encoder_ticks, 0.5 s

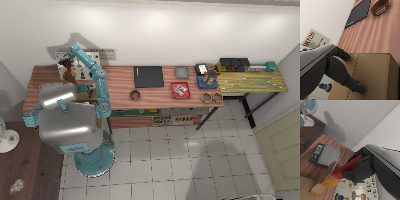R joints 91 2 -58 52 86 -82 -21, 547 43 377, -9 0 -100, 34 94 -3, 17, tips 16 30 124, 21 61 125, 4 63 124. L joints 55 0 -77 88 25 -70 35, 426 -133 117, 8 6 -99, -69 73 -1, 91, tips 14 7 124, 20 -100 125, 4 -99 125. Torso joints 426. Base. Camera -605 -333 1734, 46 -17 -87, -19 -98 10
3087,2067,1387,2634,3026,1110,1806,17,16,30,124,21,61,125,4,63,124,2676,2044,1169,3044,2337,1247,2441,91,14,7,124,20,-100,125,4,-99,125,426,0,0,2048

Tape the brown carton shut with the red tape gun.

3120,1986,1195,2606,3241,1231,1793,2,15,54,115,20,46,120,5,53,120,2672,2042,1164,3031,2338,1252,2438,76,15,0,126,21,-96,126,4,-99,126,427,0,0,2048
